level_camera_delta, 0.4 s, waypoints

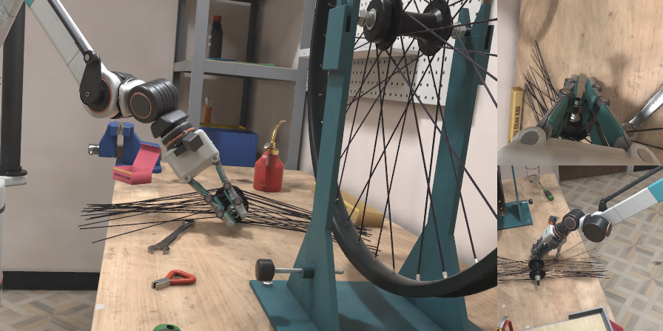R -6 235 943, 65 75 -12, -76 65 -10, 14. Camera 275, 1 15 99, 100 -10 0

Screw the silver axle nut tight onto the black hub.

R507497501489501584486
